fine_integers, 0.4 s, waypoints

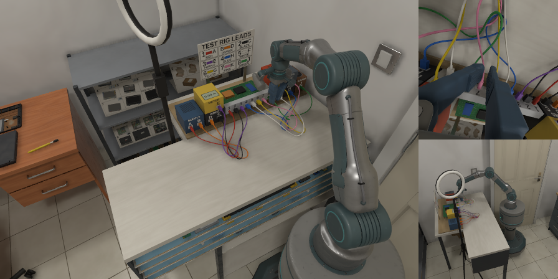R 642 -177 102, 4 1 -100, -4 100 1, 10. Base. Camera -95 472 873, 63 -27 -73, -45 -89 -6
64214,-17675,10243,-625,31019,102,1000,0,0,0

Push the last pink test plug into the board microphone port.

64469,-17292,11725,-358,30884,137,5000,2,2,0
